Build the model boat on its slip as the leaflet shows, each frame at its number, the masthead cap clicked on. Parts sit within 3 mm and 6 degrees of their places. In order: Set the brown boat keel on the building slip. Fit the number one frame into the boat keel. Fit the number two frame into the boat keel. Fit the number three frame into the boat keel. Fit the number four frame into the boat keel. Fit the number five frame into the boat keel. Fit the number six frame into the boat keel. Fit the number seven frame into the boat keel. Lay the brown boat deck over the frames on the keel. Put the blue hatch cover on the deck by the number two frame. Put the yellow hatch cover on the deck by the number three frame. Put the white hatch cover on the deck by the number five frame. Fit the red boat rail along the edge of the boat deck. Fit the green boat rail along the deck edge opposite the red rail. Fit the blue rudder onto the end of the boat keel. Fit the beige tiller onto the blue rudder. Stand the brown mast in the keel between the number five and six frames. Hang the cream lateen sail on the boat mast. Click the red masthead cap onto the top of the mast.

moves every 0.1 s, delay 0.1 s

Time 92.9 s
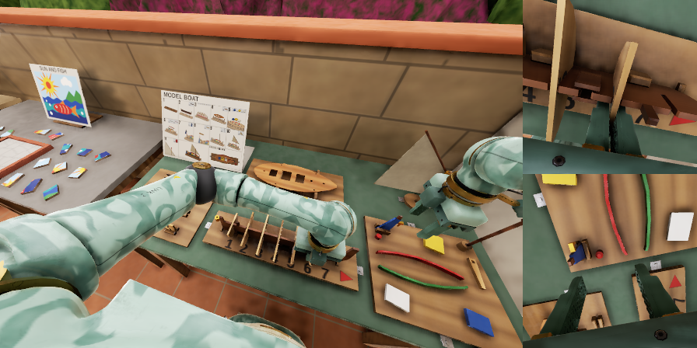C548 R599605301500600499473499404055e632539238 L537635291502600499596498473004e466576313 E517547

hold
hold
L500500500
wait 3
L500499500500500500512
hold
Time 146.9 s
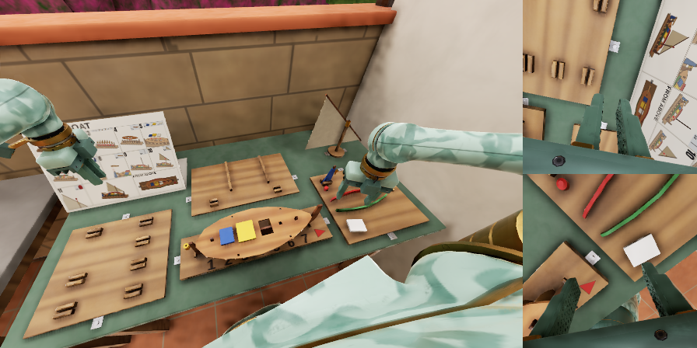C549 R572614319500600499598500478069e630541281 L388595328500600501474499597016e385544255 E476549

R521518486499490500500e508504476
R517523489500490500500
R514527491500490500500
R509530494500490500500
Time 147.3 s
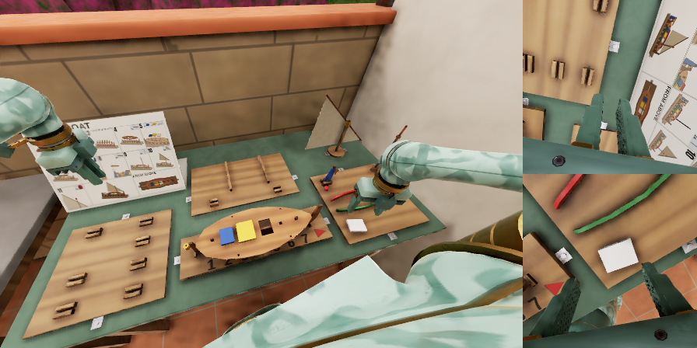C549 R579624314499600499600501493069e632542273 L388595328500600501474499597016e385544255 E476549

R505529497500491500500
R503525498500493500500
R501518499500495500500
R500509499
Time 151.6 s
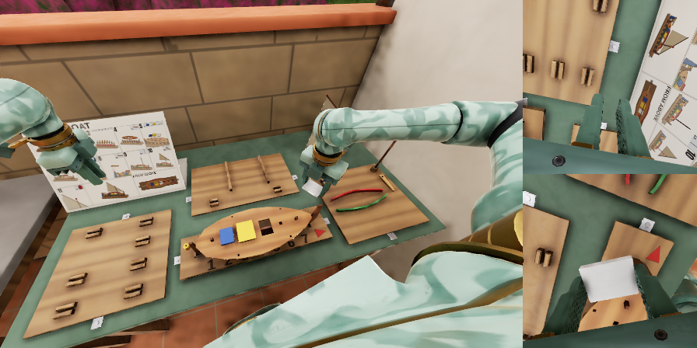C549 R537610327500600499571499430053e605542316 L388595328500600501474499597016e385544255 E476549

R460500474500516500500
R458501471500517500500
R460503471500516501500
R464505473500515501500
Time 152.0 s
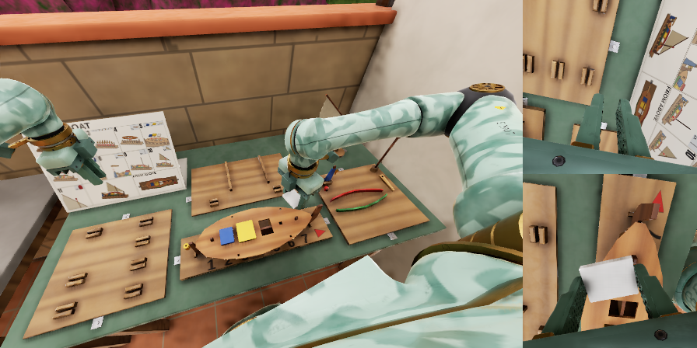C549 R520610316501600500553499415053e588542326 L388595328500600501474499597016e385544255 E476549

R469508477500514501500
R474512481499512501500
R480515486499510501500
R486518490500509500500
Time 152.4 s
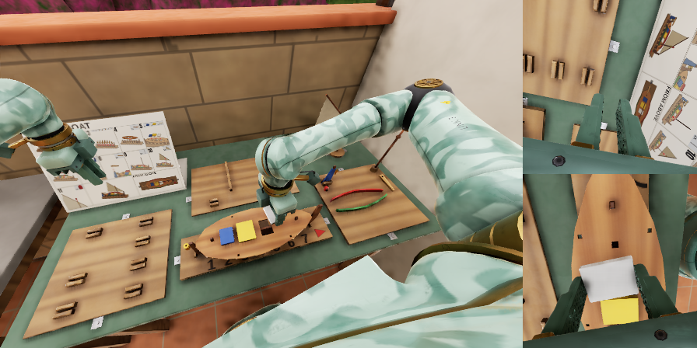C549 R508615308501600500536499407053e573544331 L388595328500600501474499597016e386544255 E476549

R492518493500507500500
R497515497500505501500
R500510499500503501500
hold
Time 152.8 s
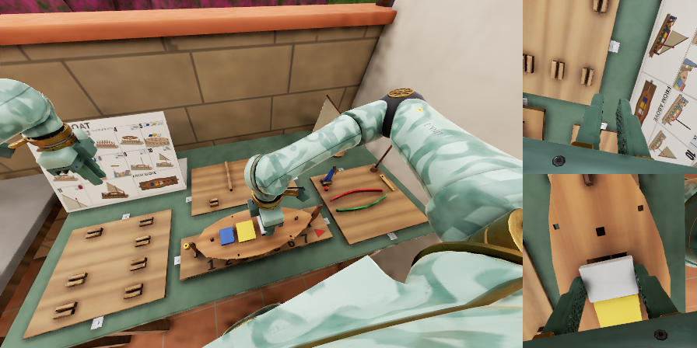C549 R505621305501600499528499404053e570548331 L388595328500600501474499597016e386544255 E476549

hold
hold
R500500500
hold
hold
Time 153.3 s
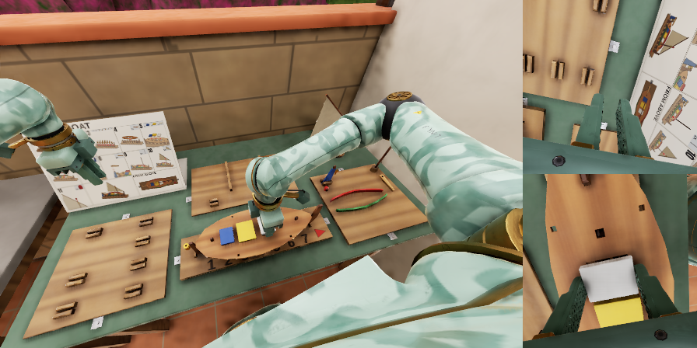C549 R505622306500600500527499404053e570549331 L388595328500600501474499597016e385544255 E476549

R500501500500500499500
R500503500
R500505499
R500506499
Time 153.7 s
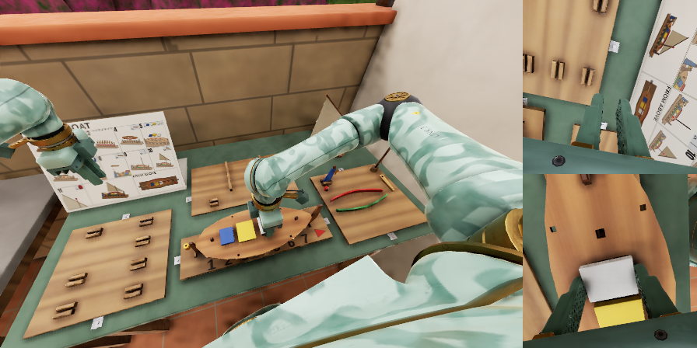C549 R505623306501600499527499404053e569549331 L388595328500600501474499597016e386544255 E476549

R500505500
R500504500
R500503499
R500502499
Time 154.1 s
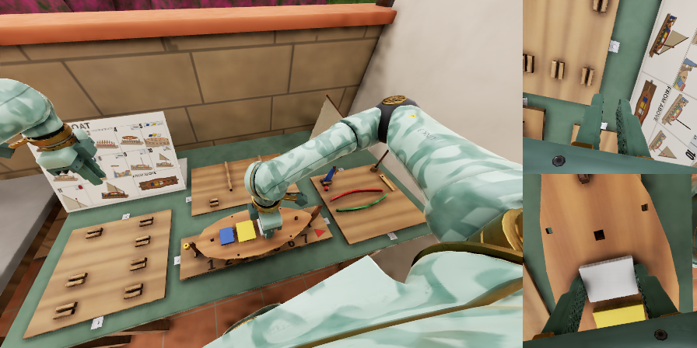C549 R505625306501600499527499404053e569551331 L388595328500600501474499597016e385544255 E476549

hold
hold
R500500500
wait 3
R500500500500500500510
R500500500500500500509
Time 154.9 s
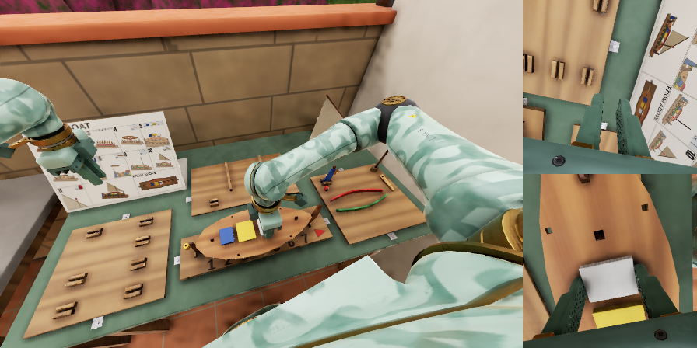C549 R505625306501600499527499404062e569551331 L388595328500600501474499597016e385544255 E476549

hold
R500499499
R500495499
R501485500
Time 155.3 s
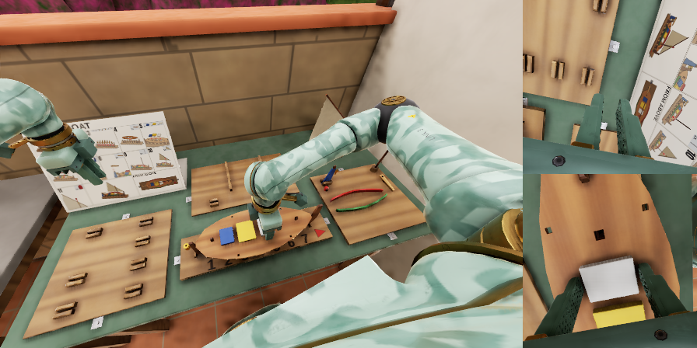C549 R505625306501600499527499404062e569551331 L388595328500600501474499597016e385544255 E476549

R502475501
R505469504
R509469508
R514474511500499500500
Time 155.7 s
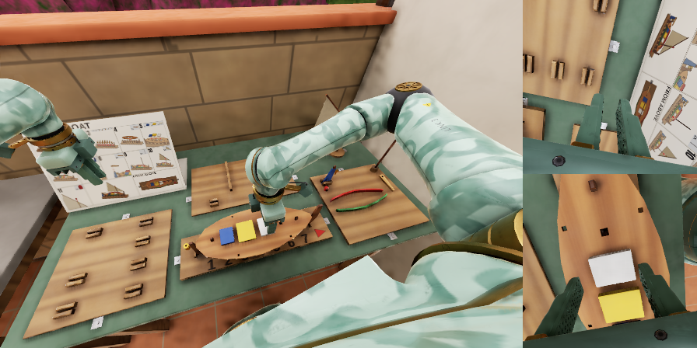C549 R506615307501600500527499404062e571545332 L388595328500600501474499597016e386544255 E476549

R520482516
R526490520
R532496524500499499460
R538498526500499500460
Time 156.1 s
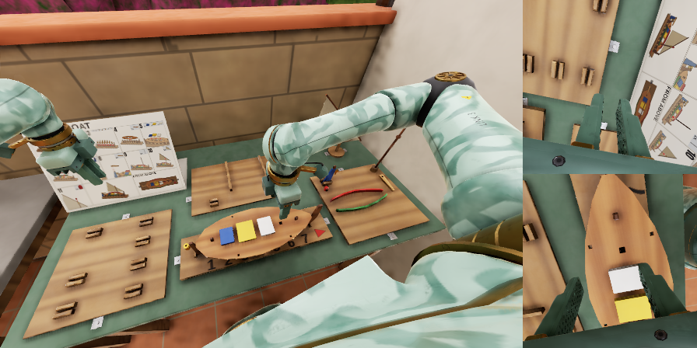C549 R517608316501600499528499404061e586539327 L388595328500600501474499597016e385544255 E476549

R544499526500500500460
R548500525500500500488
R549500523501499499500
R550500522
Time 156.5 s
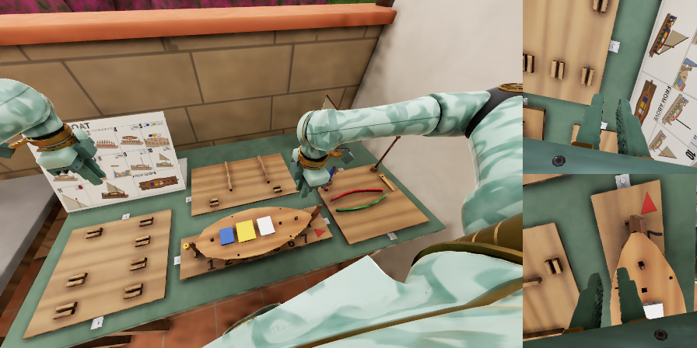C549 R533608325500600499529499404017e601540319 L388595328500600501474499597016e385544255 E476549

R549500520500499499500
R550500520
R548500519
R545502518
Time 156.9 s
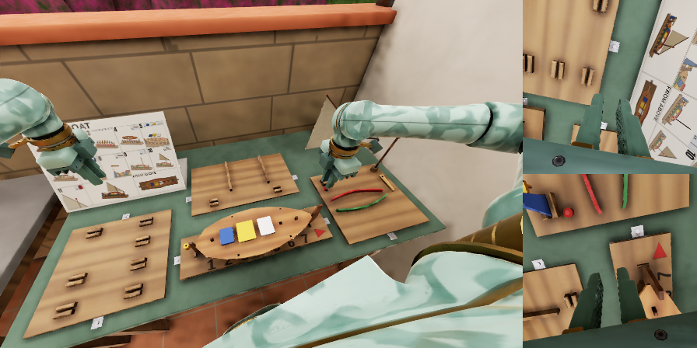C549 R556608335500600499530499405017e619541302 L388595328500600501474499597016e385544255 E476549

R541504517501499500500
R539506515
R536509514
R532512513500500499500
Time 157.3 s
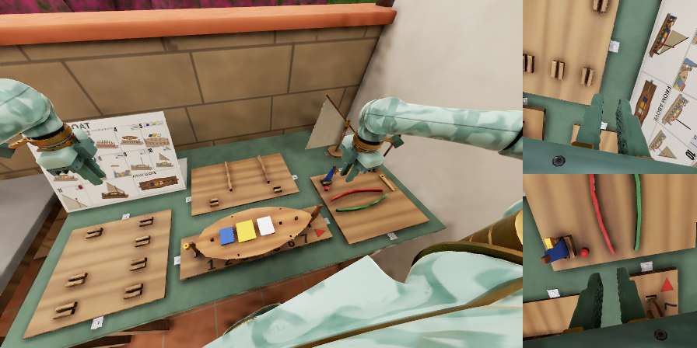C549 R573611342500600499531499405017e624541293 L388595328500600501474499597016e385544255 E476549

R528515511
R525518509500499500500
R522521508
R518523507
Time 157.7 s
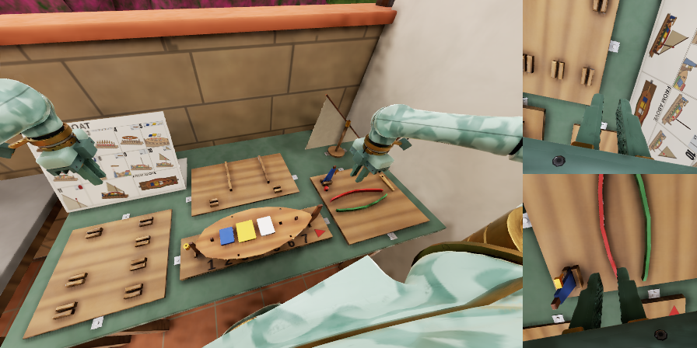C549 R584619346500600498532499405017e625542292 L388595328500600501474499597016e385544255 E476549

R513526505
R508529503
R505528502501499500500
R503523501
